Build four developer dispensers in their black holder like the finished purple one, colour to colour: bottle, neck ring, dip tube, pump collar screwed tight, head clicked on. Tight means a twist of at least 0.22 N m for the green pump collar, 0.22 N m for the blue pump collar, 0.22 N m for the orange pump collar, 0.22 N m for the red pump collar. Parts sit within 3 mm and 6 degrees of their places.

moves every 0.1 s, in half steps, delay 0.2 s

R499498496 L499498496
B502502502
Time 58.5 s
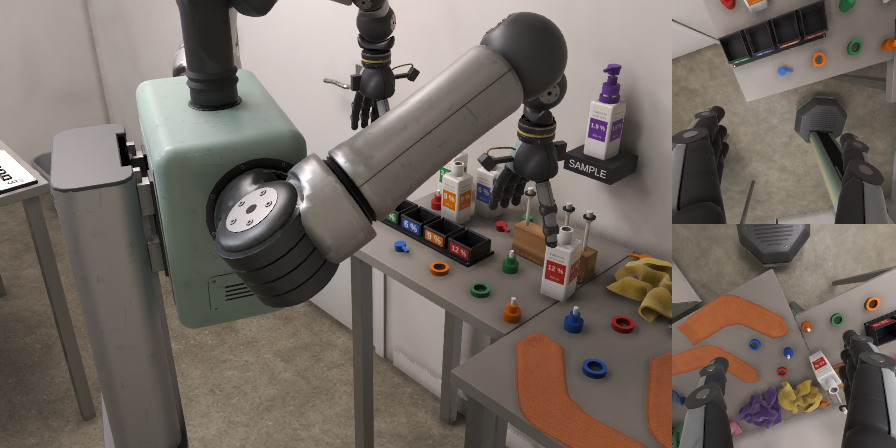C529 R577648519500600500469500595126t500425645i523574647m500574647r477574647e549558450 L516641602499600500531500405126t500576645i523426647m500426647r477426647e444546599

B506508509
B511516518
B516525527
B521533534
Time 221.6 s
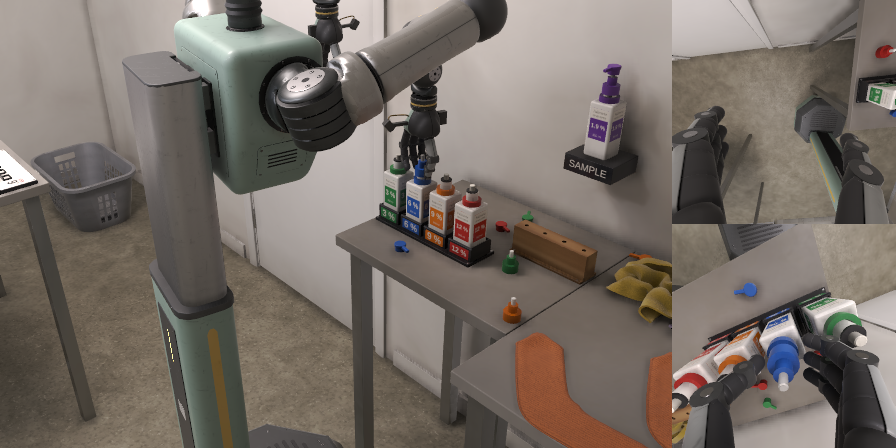C529 R545674633500600500456500590044t500469645i523530646m500530647r477530647e558571566 L490641712499600499547500412126t500576645i523426647m500426647r477426647e420546695

R499498498500390500500
R499498498500392500500
R499500498500388500500e476472511
R499500498502390499500
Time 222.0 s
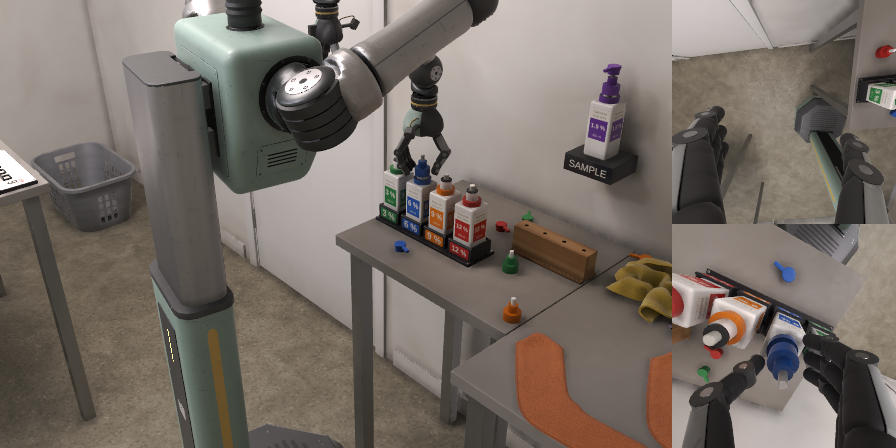C529 R545674633500600500404500528044t500469645i523530646m500530647r477530647e555565568 L490641712499600499547500412126t500576645i523426647m500426647r477426647e420546695

R499498496502390499500e473472513
R499498496500392500500
R499498496500390500500e487490509
R497498499500392500500e503506501
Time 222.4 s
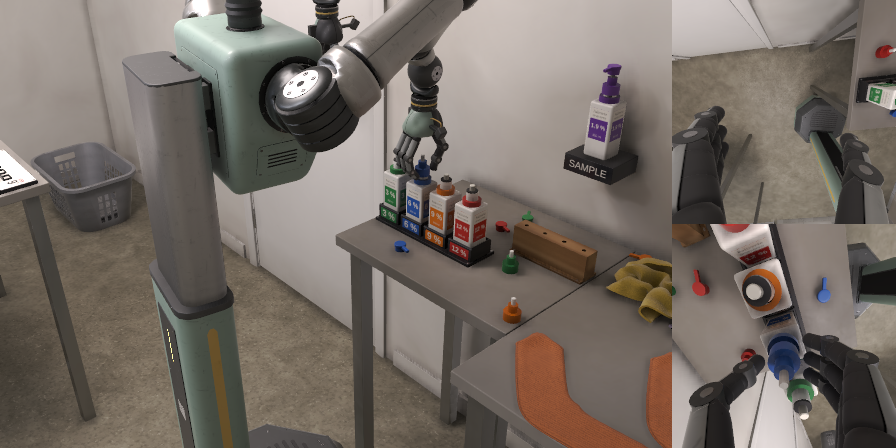C529 R545674633500600500415500447044t500469645i523530646m500530647r477530647e550558570 L490641711499600499547500412126t500576645i523426647m500426647r477426647e420546695

R499498498500392500500
R499498498501388502500e497500503
R497498497502390499500e506508500
R497500497502390499500e503504501
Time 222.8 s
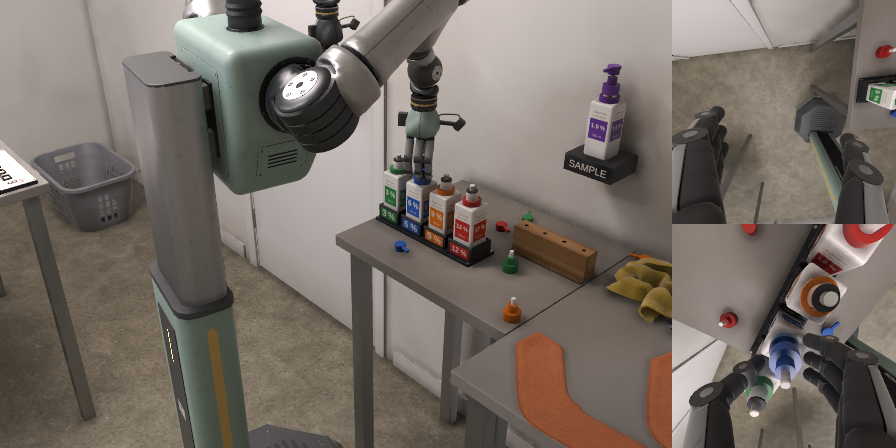C529 R545674633500600500481500402044t500469645i523530646m500530647r477530647e547556571 L490641711499600499547500412126t500576645i523426647m500426647r477426647e420546695

R499498496500390500500e497500503
R499498496500392500500e501504502
R497498497500392500500e499502503
R499498496502396499500t500501500i500499500m500498500r500498500e499500503
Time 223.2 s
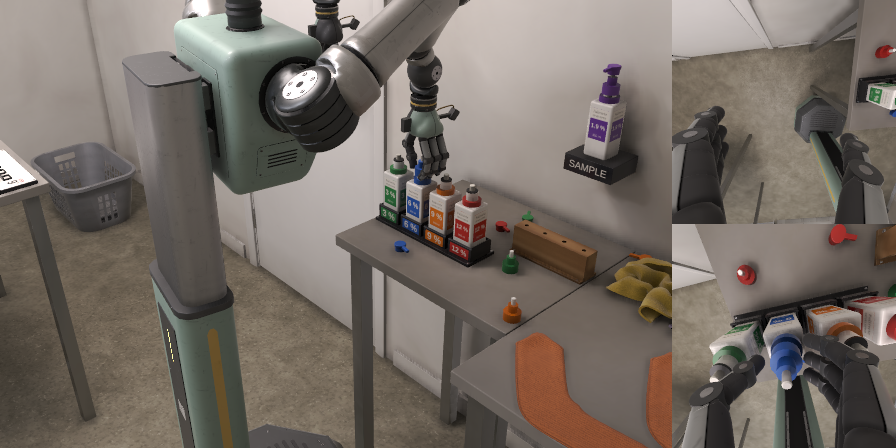C529 R545674633500600500560500420044t500469645i523530646m500530647r477530647e548556571 L490641711499600499547500412126t500576645i523426647m500426647r477426647e420546695

R499498496502412499500t500504500i500495500m500495500r500495500
R499498496500434500500m500495500e504506500
R499498496500464500500t500504500i500495500m500495500r500495500
Rt500504500i500495500m500495500r500495500
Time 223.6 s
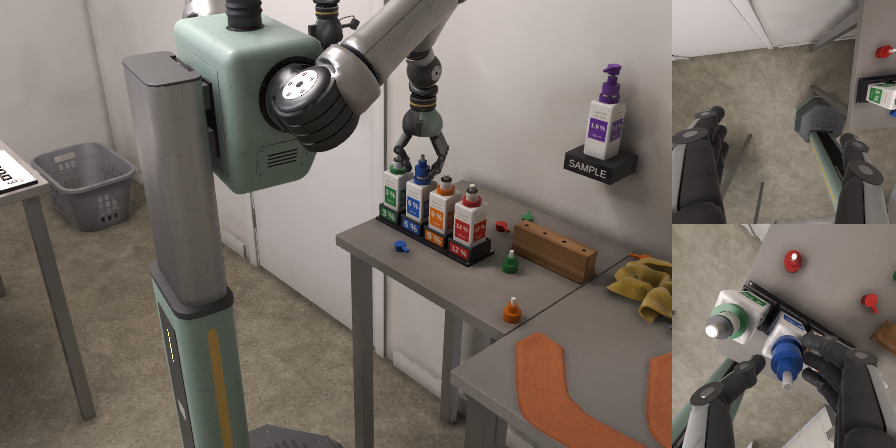C529 R545674633500600500598500479040t500470645i523527646m500528647r477527647e547556571 L490641712499600499547500412126t500576645i523426647m500426647r477426647e420546695

Rt500504500
R499498498500504500500t500501500i500501500m500499500r500499500
R499498498500526500500t500506498i500498499m500496499r500497499
R499500498500552500500t500513496i500494498m500492498r500494498
